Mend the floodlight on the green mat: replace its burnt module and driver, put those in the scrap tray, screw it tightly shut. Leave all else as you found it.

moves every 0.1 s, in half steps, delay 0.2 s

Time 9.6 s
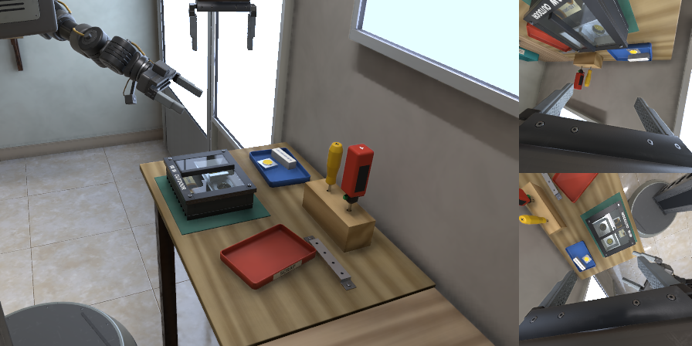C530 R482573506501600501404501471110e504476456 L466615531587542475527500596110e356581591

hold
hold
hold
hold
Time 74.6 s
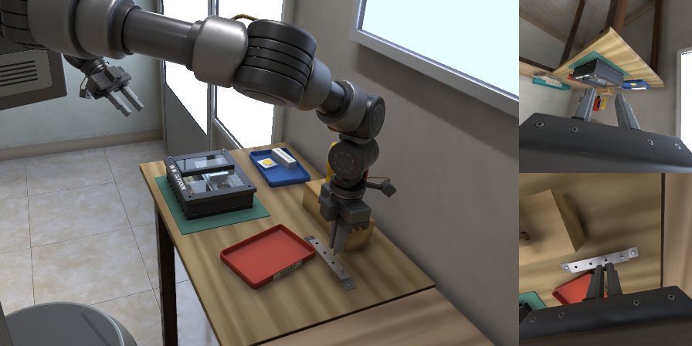C530 R549654440500600500540500408007e508550409 L426629543570557458551500586035e332583617

hold
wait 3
R500510500
R500518500
R500520500
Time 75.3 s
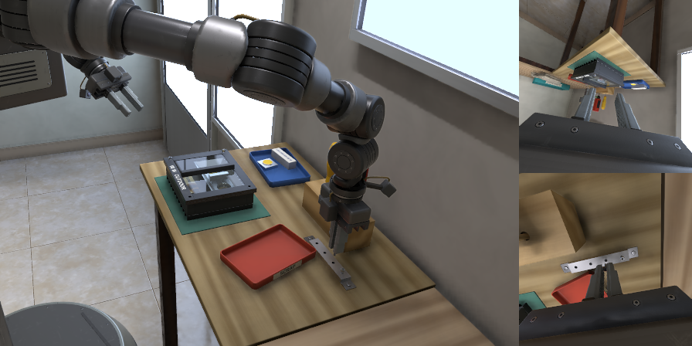C530 R549654440500600500540500408007e508550409 L426629543570557458551500586035e332583617

R500516500
R500514500
R499512502
hold
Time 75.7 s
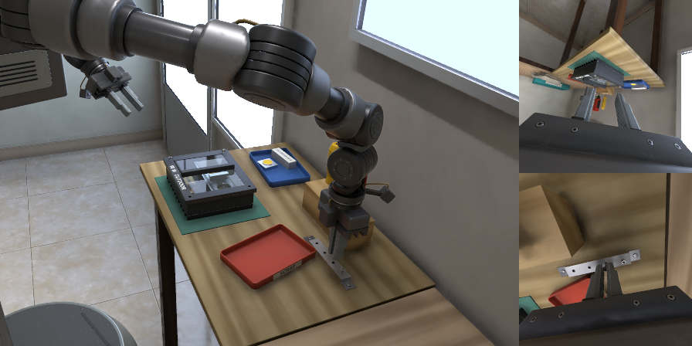C530 R549658440500600500540500408007e508552411 L426629543570557458551500586035e332583617

R500502500
hold
hold
R498506499
R500510500e502498508
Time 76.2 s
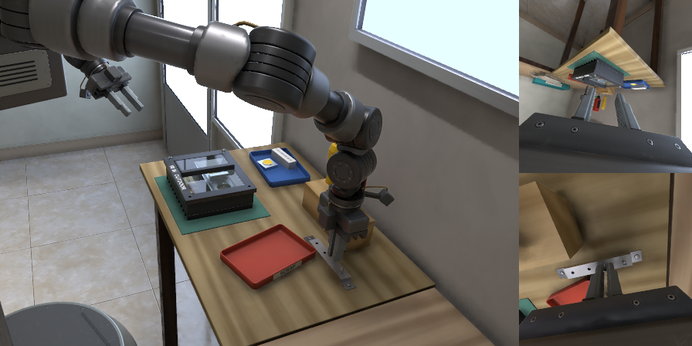C530 R549659440500600500540500408007e509553411 L426629543570557458551500586035e332583617

R500508500
hold
hold
hold
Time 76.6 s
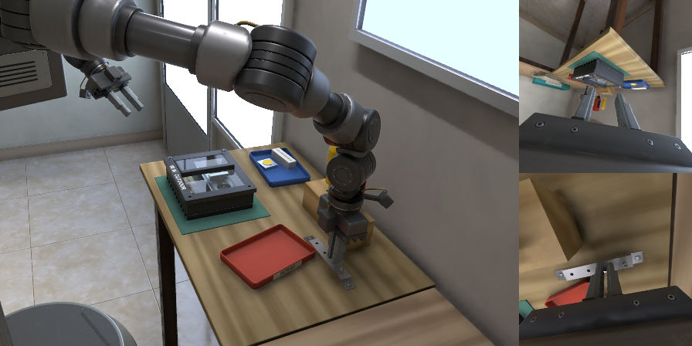C530 R549660440500600500540500408007e509552412 L426629543570557458551500586035e332583617

R500500500500500500513
hold
hold
hold
hold
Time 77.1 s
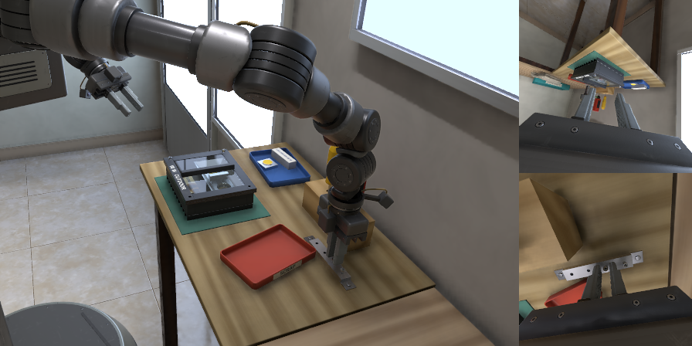C530 R549660440500600500539500408020e509553412 L426629543570557458551500586035e332583617

hold
R498486499
R500470500
R499448502
R495430504
R489412512
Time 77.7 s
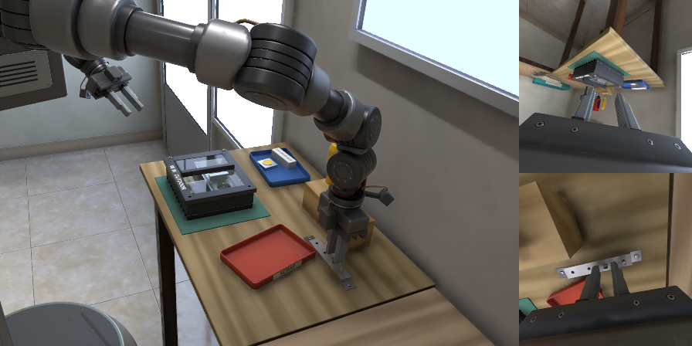C530 R549657440500600500539500408020e508550410 L426629543570557458551500586035e332583617

R480404519500500500503
R462412534
R446432550
R431464565
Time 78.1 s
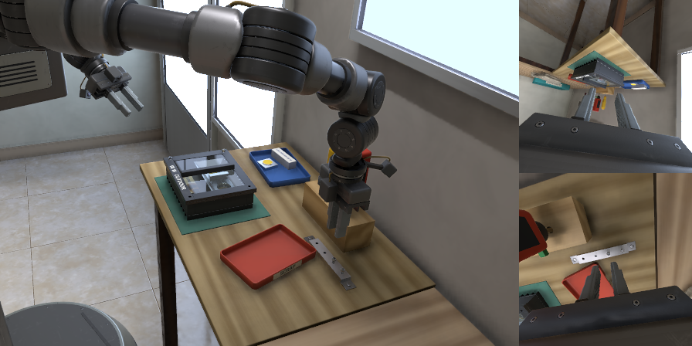C530 R546639442500600500539500408020e507542404 L426629543570557458551500586035e332583617

R425492572
R421510575e512496536
R423514576
R425514577
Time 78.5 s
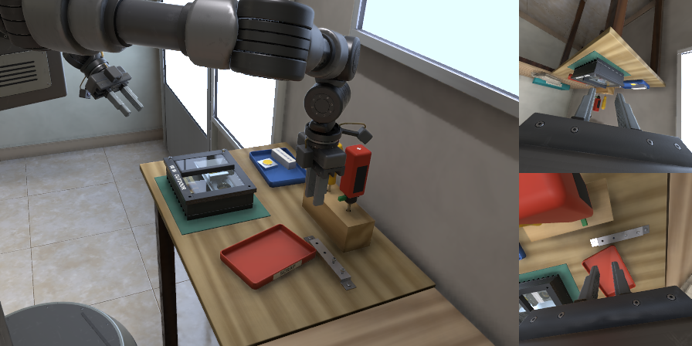C530 R532633456500600500540500408023e508540407 L426629543570557458551500586035e332583617

R427514581
R431514585
R437516588
R440516590e512506592
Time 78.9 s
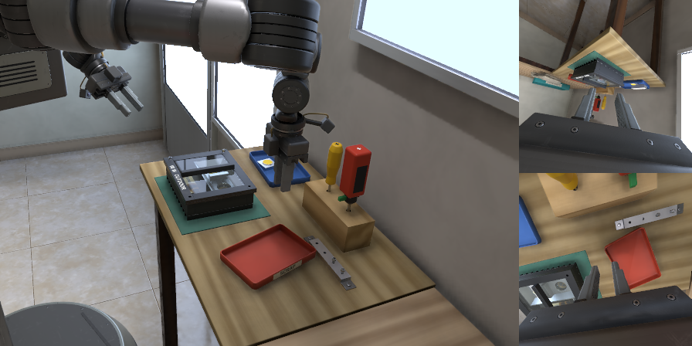C530 R516636474500600500539500408023e511541420 L426629543570557458551500586035e332583617

R443516592
R446514591
R448514592
R450514593
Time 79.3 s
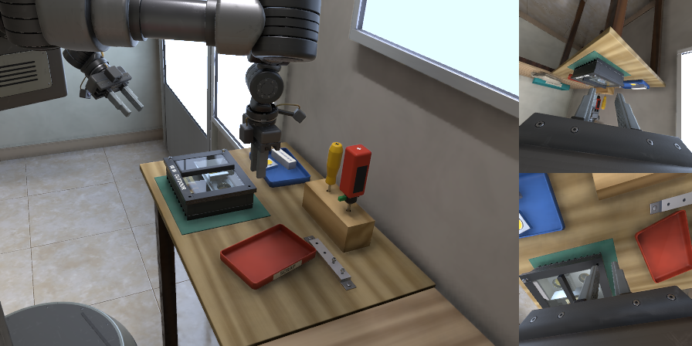C530 R505639490500600500540500408023e513543439 L426629543570557458551500586035e332583617

R451516594
R454516598e479512607
R455516596
R461512590
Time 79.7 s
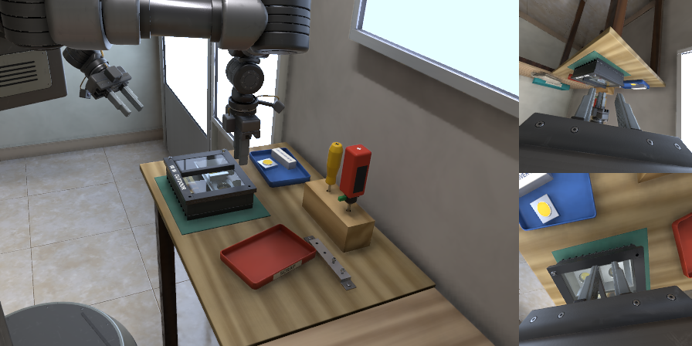C530 R495642510500600500539500408023e510546461 L426629543570557458551500586035e332583617

R465512579
R475508561
R484506541
R493502521
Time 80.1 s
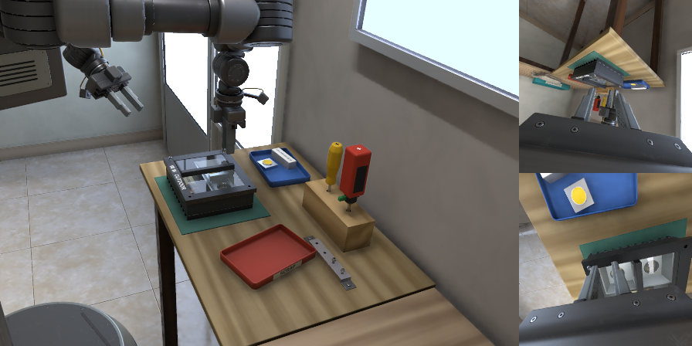C530 R487645527500600500540500408023e504549477 L426629543570557458551500586035e332583617

hold
hold
hold
hold
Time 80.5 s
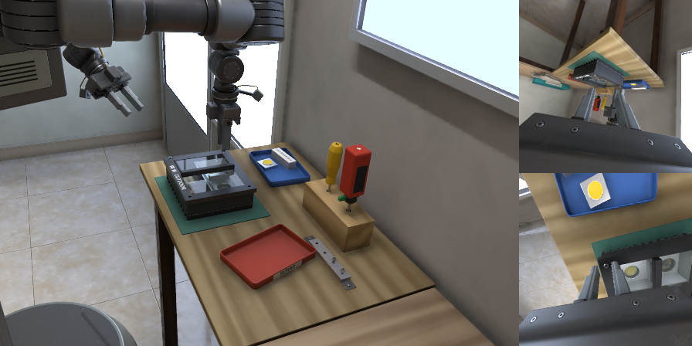C530 R486645531500600500540500408023e503550480 L426629543570557458551500586035e332583617

hold
R501512498
R501522498500500500483
R499520497
hold
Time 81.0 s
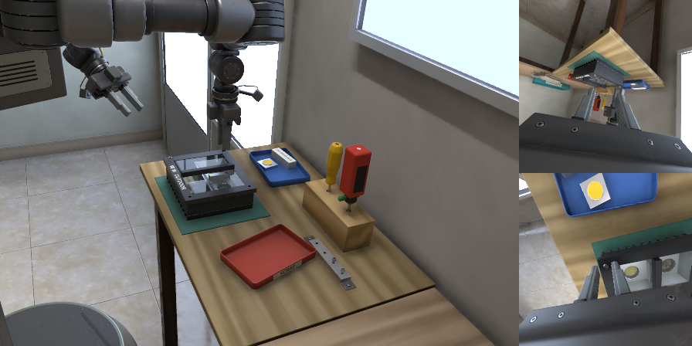C530 R486648531500600500539500408019e503551480 L426629543570557458551500586035e332583617

hold
hold
hold
R500486500
R500470500
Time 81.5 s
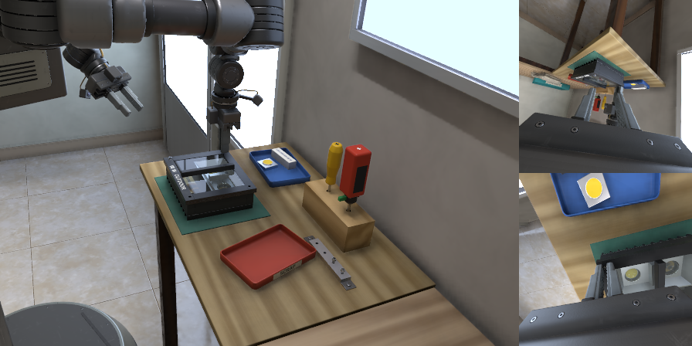C530 R486648531500600500540500408008e503552480 L426629543570557458551500586035e332583617

R500458500
R501458494
R514460476
R527464456
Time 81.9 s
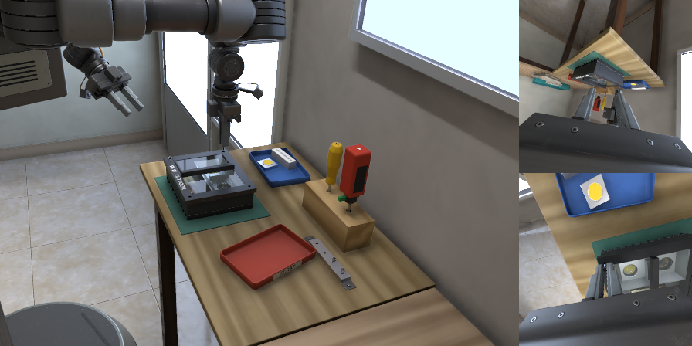C530 R486641531500600500540500408008e504547479 L426629543570557458551500586035e332583617

R542466430e529468429 Le500500500
R551470414e529468411
R554474409
R554474409
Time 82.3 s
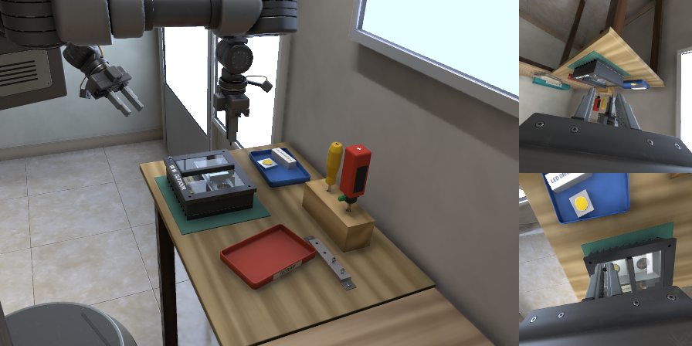C530 R495634516500600500540500408008e509541465 L426629543570557458551500586035e332583617

R556474410
R557474411
R559476412e503464410
R561476413e498464414
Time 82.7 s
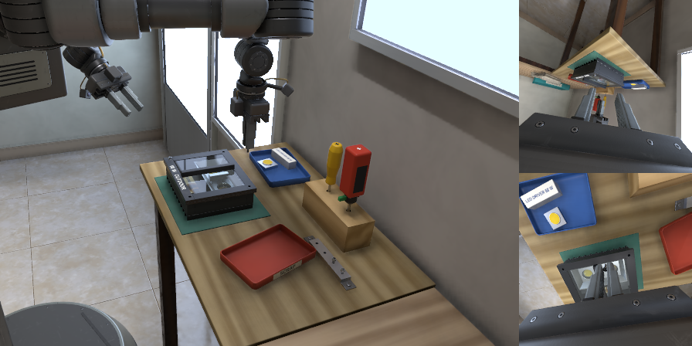C530 R505629500500600500540500408008e513538444 L426629543570557458551500586035e332583617

R562476415e494478416
R564478415e492490413
R564480415e489492422
R567480414
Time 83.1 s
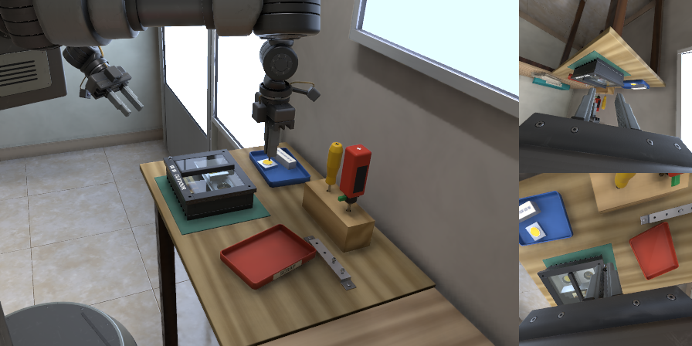C530 R518624482500600500540500408008e512532426 L426629543571557458551500586035e332583617

R568478417
R568482417
R567492418
R565508422
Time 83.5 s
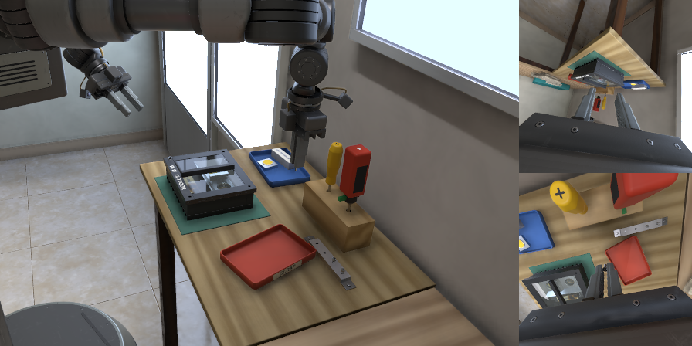C530 R531620465500600500540500408008e509532412 L426629543570557458551500586035e332583617

R555540435
R543572448
R529594466
R517602478
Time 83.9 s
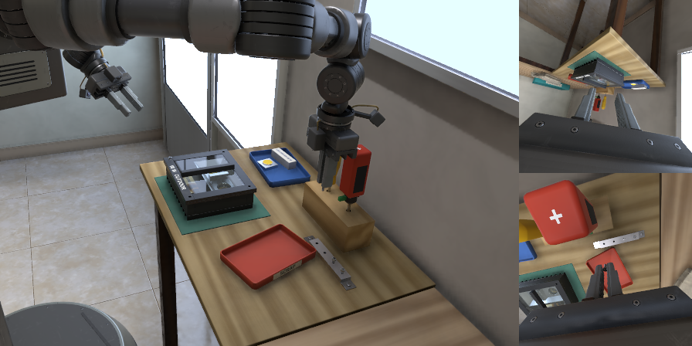C530 R544630450499600500540500408008e508536407 L426629543570557458551500586035e332583617

R509598489
R506588494
R501566498
R500546500
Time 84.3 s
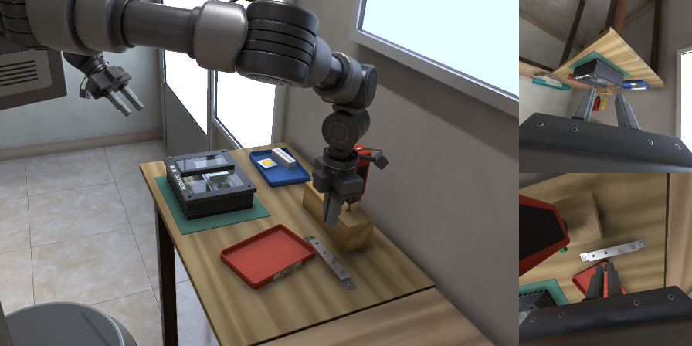C530 R546649447499600500540500408008e509545411 L426629543570557458551500586035e332583617

R499524502
hold
hold
hold
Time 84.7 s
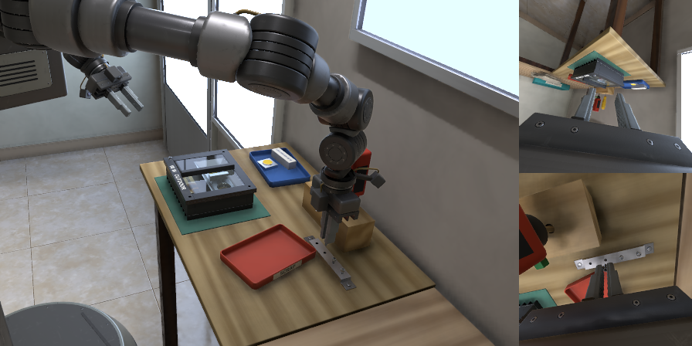C530 R545654447500600500540500408008e509548413 L426629543570557458551500586035e332583617

hold
R500500500
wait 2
R500510500
R501518498
R501522498
R500518500
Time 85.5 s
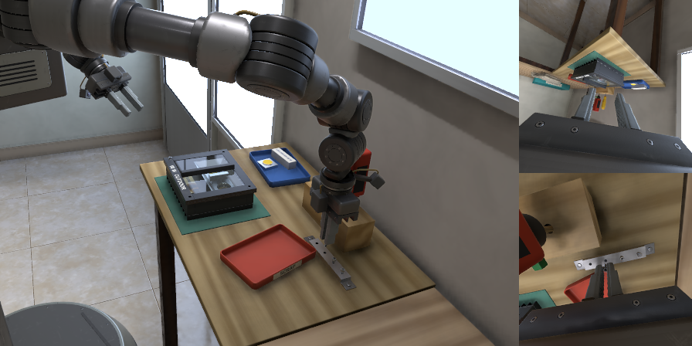C530 R546656447500600500539500408008e509549413 L426629543570557458551500586035e332583617

R500514500
R500512500
hold
hold
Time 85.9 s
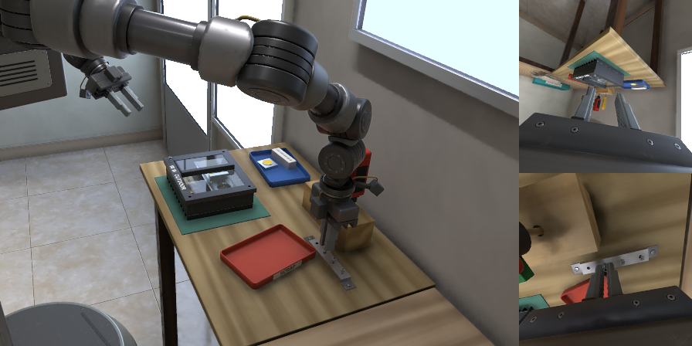C530 R546659447500600500540500408008e510551414 L426629543570557458551500586035e332583617

hold
R500504500
R500510500
hold
R500504500
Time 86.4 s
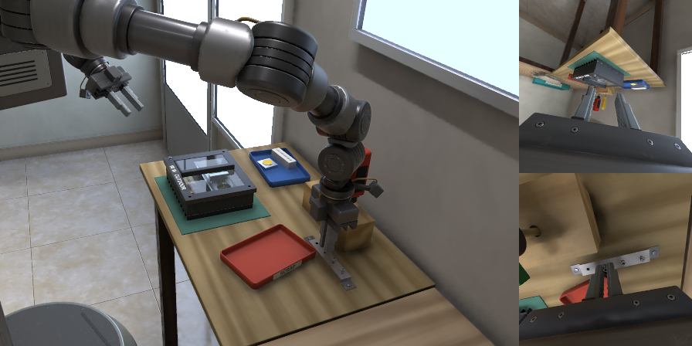C530 R546660447500600500540500408008e510552415 L426629543570557458551500586035e332583617

hold
R498500499
hold
R500500500500502500512
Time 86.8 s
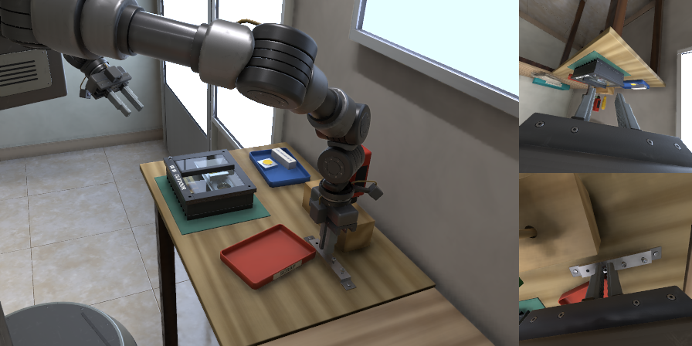C530 R546661447500600500540500408008e510552415 L426629543570557458551500586035e332583617

R500500500
hold
hold
hold
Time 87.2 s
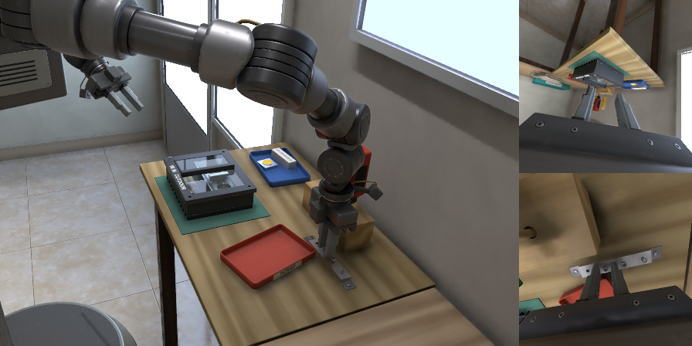C530 R546661447500600500539500408020e510552415 L426629543570557458551500586035e332583617

hold
hold
hold
hold
hold
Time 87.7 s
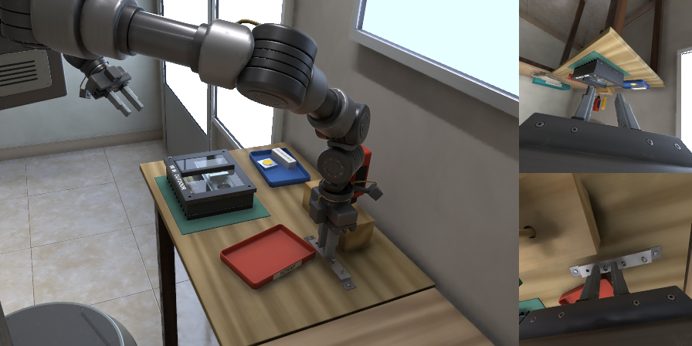C530 R546661447500600500539500408020e510552415 L426629543570557458551500586035e332583617

R500486500
R500468500
R499446502e496466482
R496428503e496454479
R493408505
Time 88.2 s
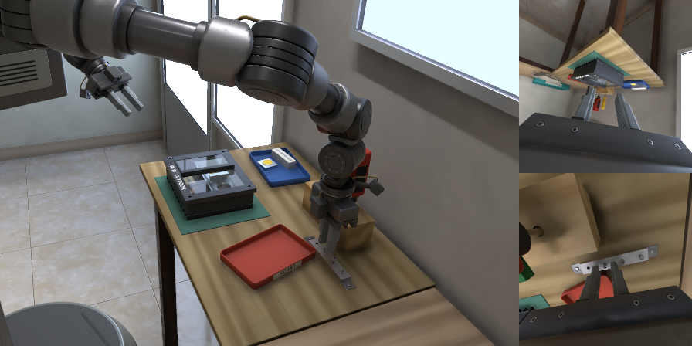C530 R546655447500600500539500408020e509549413 L426629543570557458551500586035e332583617

R489398508500500500503
R480394516
R468402524501500498500
R451422539
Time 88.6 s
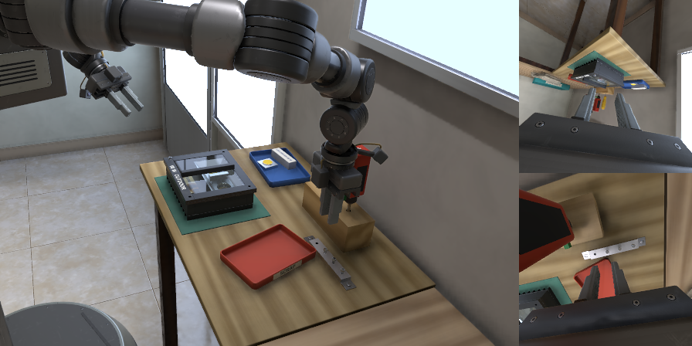C530 R543635449501600500539500408023e508539407 L426629543570557458551500586035e332583617

R432450551499500497500
R420484560500500496500
R415508565e509496528
R414522564501500498500e513500537
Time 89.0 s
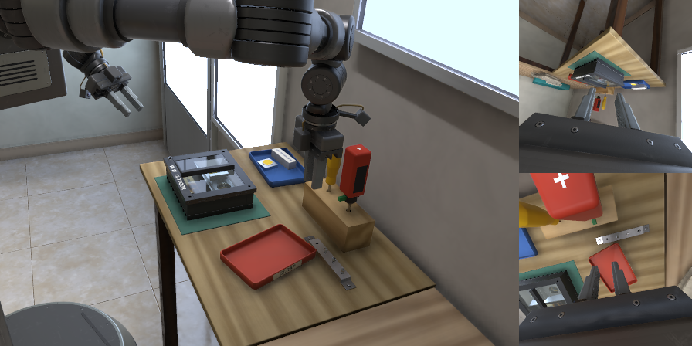C530 R531624458504600501539500408023e507536405 L426629543570557458551500586035e332583617

R415524565502498497500e515502550
R415524565502498497500e517506555
R414524566504500497500e517504567
R414524566504500497500e516510582
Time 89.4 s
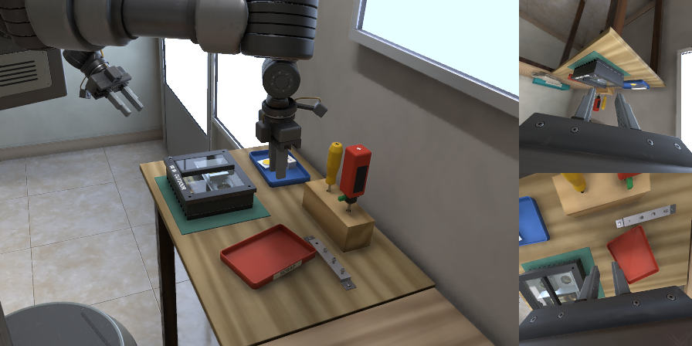C530 R514629471506600502539499408023e510536415 L426629543570557458551500586035e332583617

R414524564502500497500e514510593
R413524566502500497500
R415522565502500497500
R415524565502500497500
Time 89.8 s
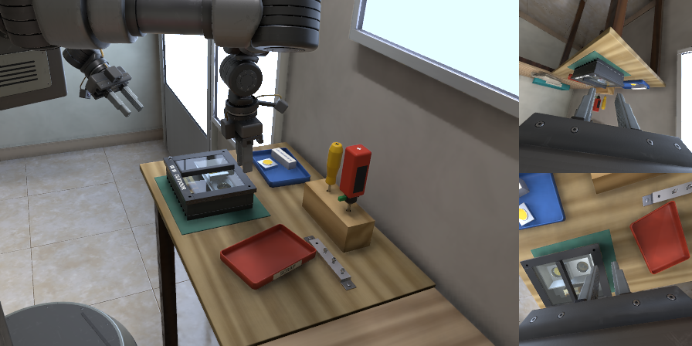C530 R496634485509600503539500408023e513538434 L426629543570557458551500586035e332583617

R415522565502500497500
R413524566502500497500
R415522565503500495500e466516637
R413524566e451502644
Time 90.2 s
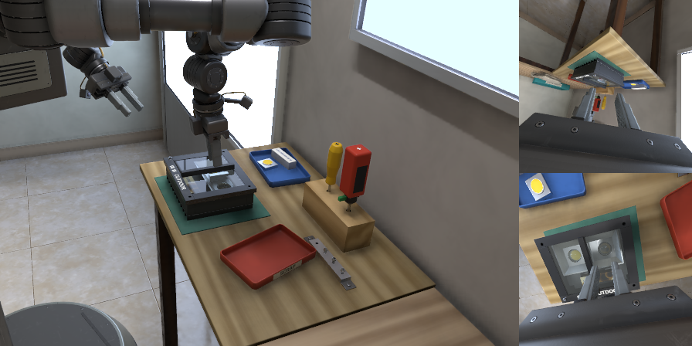C530 R476639500512599505539499408023e511543459 L426629543570557458551500586035e332583617

R416522563502500497500e443498638
R423520560502500497500
R429518552502500497500
R446516539
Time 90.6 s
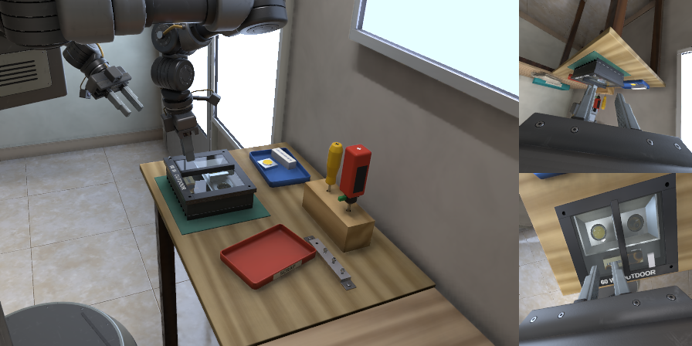C530 R462643511515599506539500408023e500544487 L426629543571557458551500586035e332583617

R465510526501500498500
R483504513
R493500505
hold
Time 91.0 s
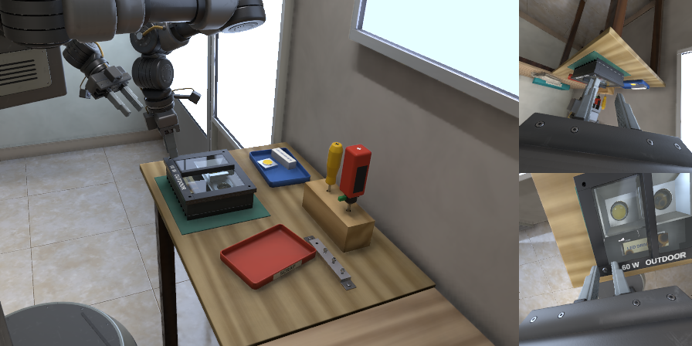C530 R453645517516598506539499408023e492547498 L426629543570557458551500586035e332583617

hold
hold
R501512498
R499522497502498501484
R499520497
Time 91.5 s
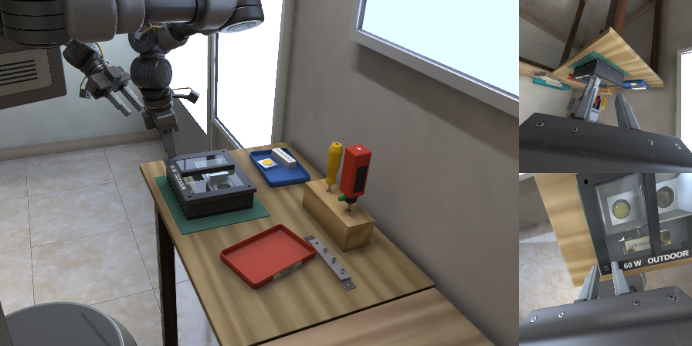C530 R453646517516598506539500408023e492548498 L426629543570557458551500586035e332583617

hold
hold
hold
hold
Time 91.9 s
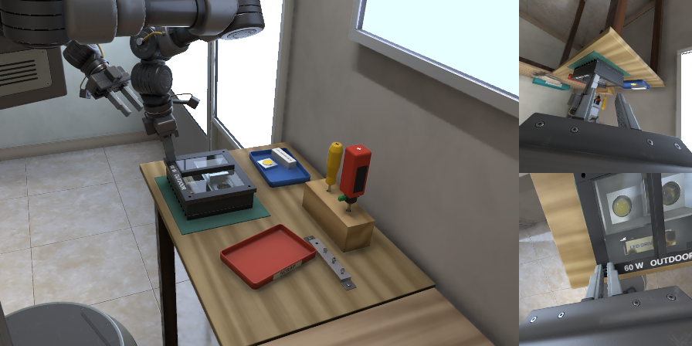C530 R453649517516598507540500408008e492550497 L426629543570557458551500586035e332583617

R500498500500500500497
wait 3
R500498500
R500494500
R500492500
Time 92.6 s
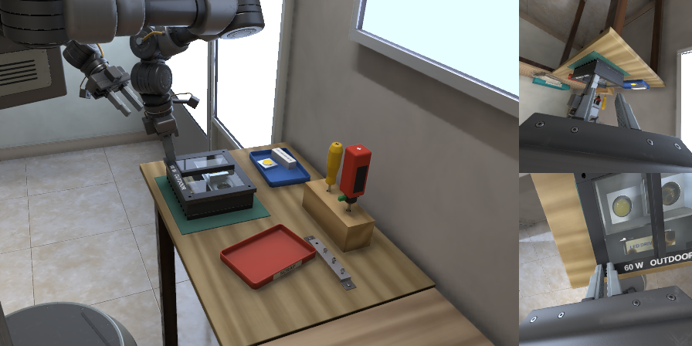C530 R453648517516598507540500408008e492550497 L426629543570557458551500586035e332583617

R500490500
R498484499
R498478499
R500474500e497468505
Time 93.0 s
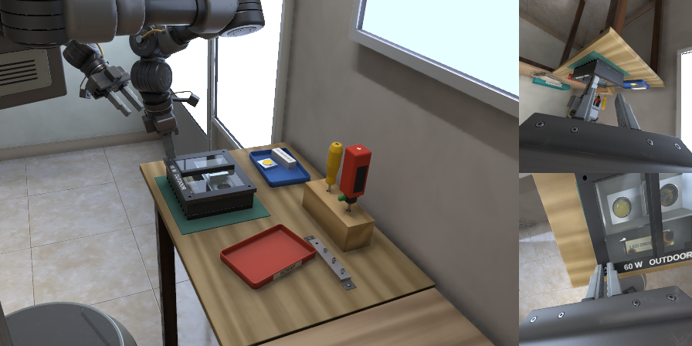C530 R453647517516598507540500408008e492548497 L426629543570557458551500586035e332583617

R506472497e499456506
R526474482500504500500
R550480464500510500500
R574490445500514500500
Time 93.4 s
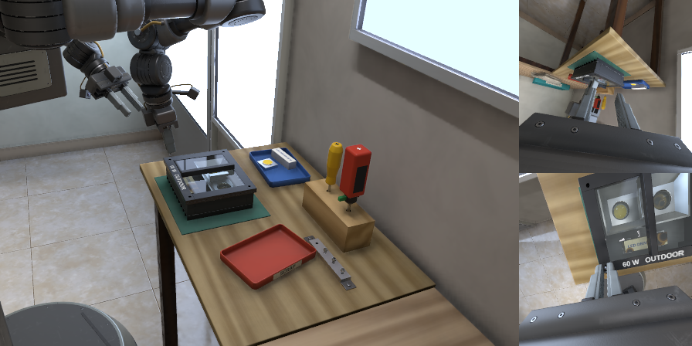C530 R454641517516598507540500408008e493541496 L426629543570557458551500586035e332583617

R589498435500514500500
R595500434500516500500
R595500434500516500500e552492375
R593500433500516500500e542492372
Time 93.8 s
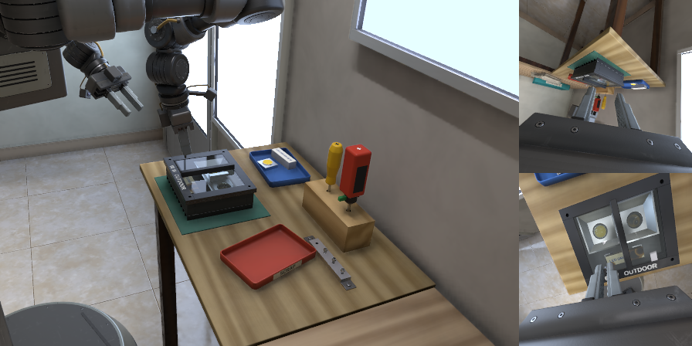C530 R469639506517598506531501405008e505539476 L426629543570557458551500586035e332583617

R593502433500516500500e532494374
R593502433500516500500
R595500434500516500500
R596500435500516500500
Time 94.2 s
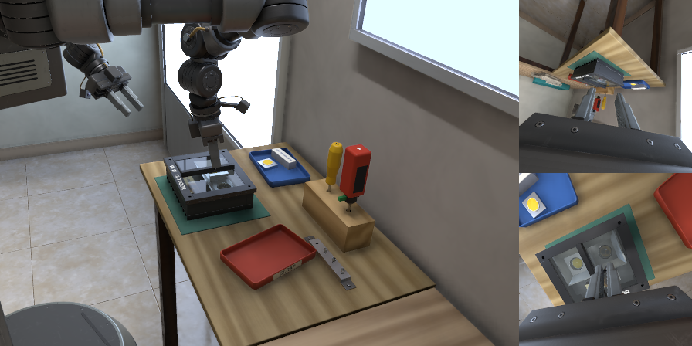C530 R490640491517599504518501402008e512538450 L426629543570557458551500586035e332583617

R595502434500516500500
R595500434499516497500
R593500433499516497500e489516409
R592500435500516500500e487520417
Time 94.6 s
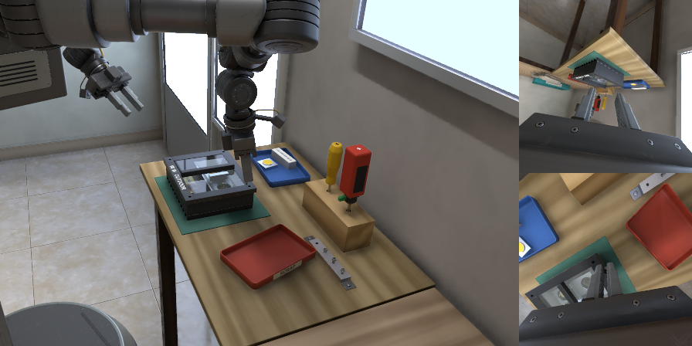C530 R508640479517599502509501400008e512539426 L426629543570557458551500586035e332583617

R593504433500516500500
R594510436501516498500
R588520437501516498500
R571540448500512500500
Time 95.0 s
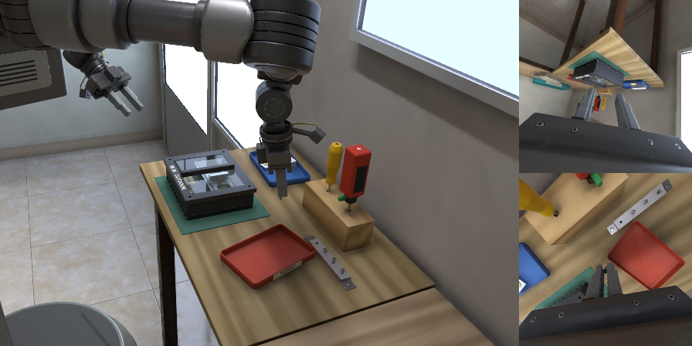C530 R527641465517599500497501400008e509542412 L426629543570557458551500586035e332583617

R554556461500510500500
R531558478
R513546493
R503526499
